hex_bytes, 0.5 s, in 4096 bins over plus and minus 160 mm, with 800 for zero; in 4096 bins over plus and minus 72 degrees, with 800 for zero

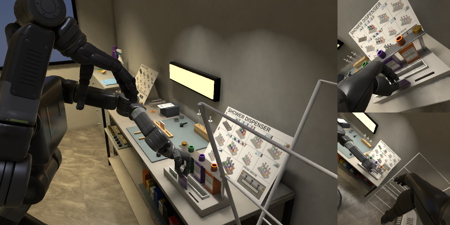R -151 188 558, 0 100 0, 84 0 55, 96, tips 15 -12 123, 21 106 124, 4 106 125, -13 107 122, -28 104 102. L 45 636 886, 3 100 1, -83 3 -56, 0, tips 15 -38 125, 24 -53 126, 6 -55 125, -10 -43 56, -22 -41 51. Base. Camera 736, -1 37 93, 100 2 0

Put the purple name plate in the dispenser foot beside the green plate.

8008008008008008000008008008008008008008008008008008008008008008007EF7F18127FC80D81CFF6800800800800800800800800800800800800800800800800800800
